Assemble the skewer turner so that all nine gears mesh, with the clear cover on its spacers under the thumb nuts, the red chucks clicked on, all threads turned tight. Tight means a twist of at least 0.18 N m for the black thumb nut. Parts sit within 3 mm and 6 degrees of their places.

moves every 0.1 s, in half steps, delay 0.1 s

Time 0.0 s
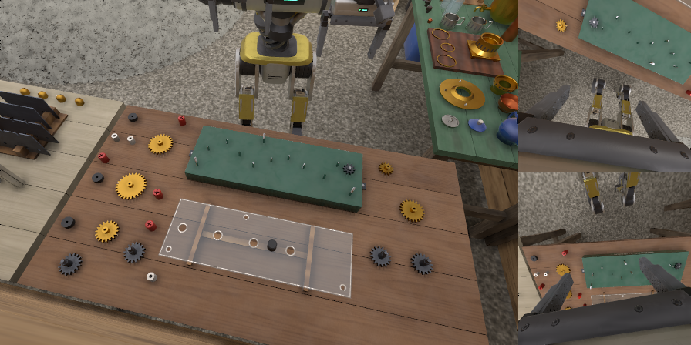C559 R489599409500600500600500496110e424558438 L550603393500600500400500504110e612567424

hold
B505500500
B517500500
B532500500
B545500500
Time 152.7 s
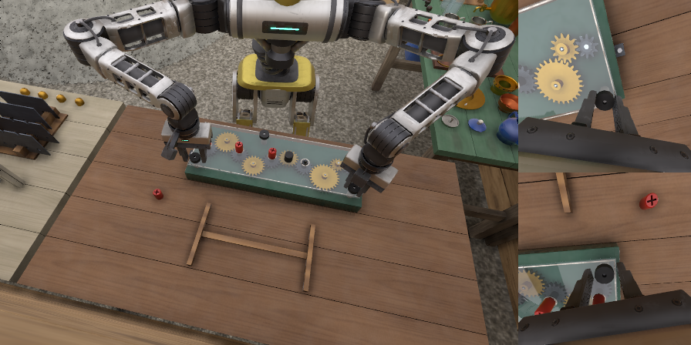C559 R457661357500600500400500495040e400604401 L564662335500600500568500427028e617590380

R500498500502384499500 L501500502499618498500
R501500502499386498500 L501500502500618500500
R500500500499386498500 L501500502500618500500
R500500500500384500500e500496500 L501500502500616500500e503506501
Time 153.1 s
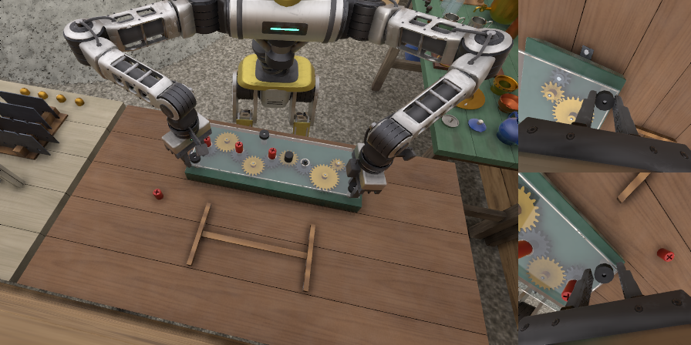C559 R457661357500600500441500420040e400604401 L564662335500600500486500401028e618592380

R500500500500384500500 L501500502500616500500
R500500500500384500500 L501500502500616500500
R500500500500386500500 L501500502500616500500e503504501
R500500500500386500500 L501500502500616500500
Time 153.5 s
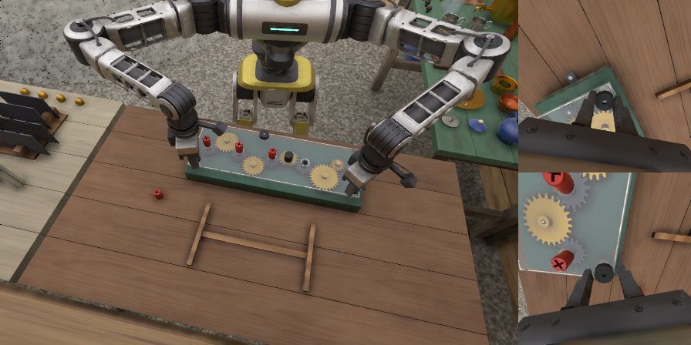C559 R457661357500600500525500403040e400604401 L564662335500600500415500448028e619594380

R500500500500384500500 L501500502500616500500
R501500502500384500500e500498500 L501500502500616500500
R501500502500384500500 L501500502500608500500
R500500500500386500500 L499500503500566500500
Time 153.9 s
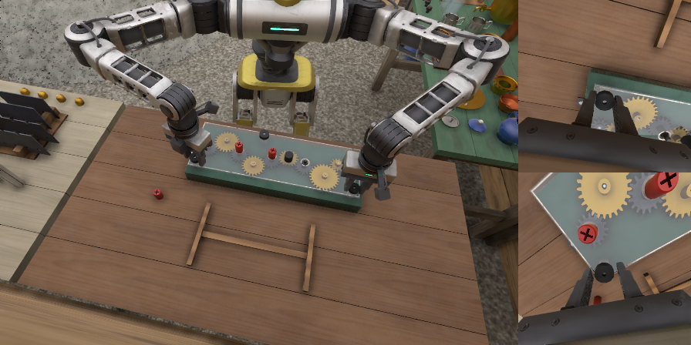C559 R457661357500600500591500458040e400604401 L564662335500600500406500533028e619595380

R500500500500386500500 L499500503500522500512
R500500500500384500500e500498500 L499500503500502500500
R500500500500392500500 L500500500500488500500
R500500500500434500500 L501500497500446500500e498492501
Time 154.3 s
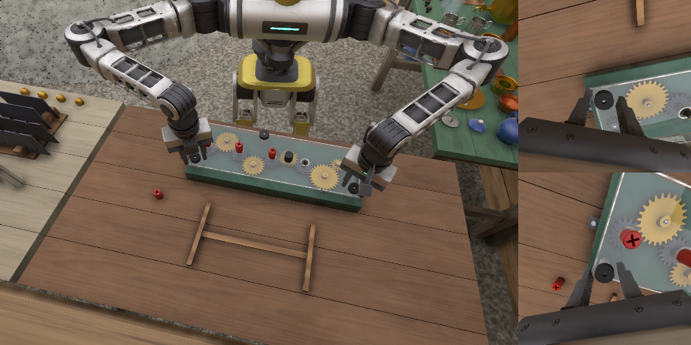C559 R457661357500600500590500543040e400604401 L564662336500600500420500559040e619596380

R500500500500478500460 L500500500500406500500
R500498500500500500500 L500500500500388500500
R500498500500512500500 L500500500498384501500e497494499
R500500500500550500500 L500500500498384501500
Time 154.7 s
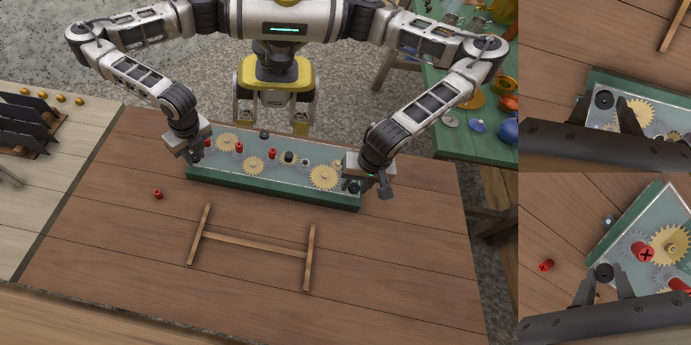C559 R457661357500600500574500567028e400605401 L564662336500600500400500503040e619595380

R500500500500582500500e500496500 L500500500500394500500
R500500500500560500500 L500500500502434499500
R500500500500522500500 L500500500500478500500
hold
